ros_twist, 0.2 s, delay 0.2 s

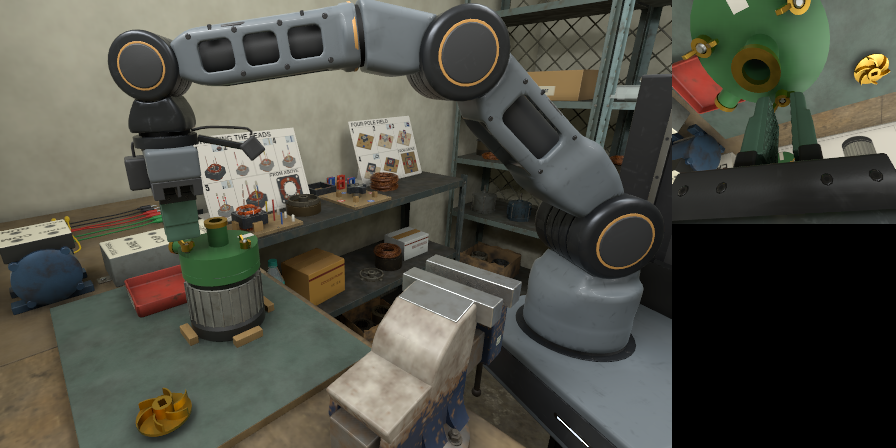R 607 -124 1094, 0 0 -100, -20 98 0, 15. Base. Camera 546 368 1259, -26 -90 -34, -96 29 -2

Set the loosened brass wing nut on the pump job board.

twist: {linear: {x: 0.001, y: 0.001, z: -0.022}, angular: {x: 0.00, y: 0.00, z: -2.21}}
gripper: {position: 0.015}
cmd_vel: {linear: {x: 0.000, y: 0.000}, angular: {z: 0.00}}
